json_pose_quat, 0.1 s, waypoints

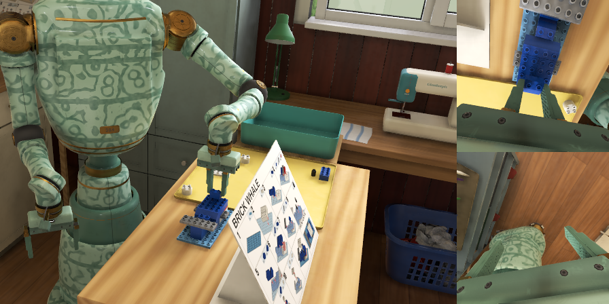R 358 -203 713, 0 0 -100, 0 -100 0, 110. L 451 240 884, 0 0 -100, -68 -74 0, 30. Base. Camera 1562 -251 1579, -82 38 -43, 39 92 7
{"right": {"position": [0.358, -0.203, 0.713], "rotation": [0.000, -1.000, 0.000, 0.000], "gripper": 0.110}, "left": {"position": [0.451, 0.240, 0.884], "rotation": [0.002, -0.932, 0.362, -0.001], "gripper": 0.030}, "base": [0.000, 0.000, 0.000]}

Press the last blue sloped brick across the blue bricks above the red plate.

{"right": {"position": [0.357, -0.204, 0.713]}, "left": {"position": [0.449, 0.240, 0.878], "rotation": [0.001, -0.933, 0.360, -0.002], "gripper": 0.020}}
